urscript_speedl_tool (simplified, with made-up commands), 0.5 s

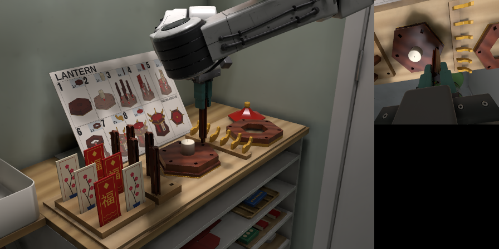R 43 355 1028, 0 100 0, 66 0 75, 17. Base. Camera 527, 0 38 93, 100 1 0

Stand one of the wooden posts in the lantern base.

speedl(in_tool([0.003, 0.000, 0.031, 0.00, 0.00, 0.00]), a=5)
rq_move(254)
set_base([0.000, 0.000, 0.000])
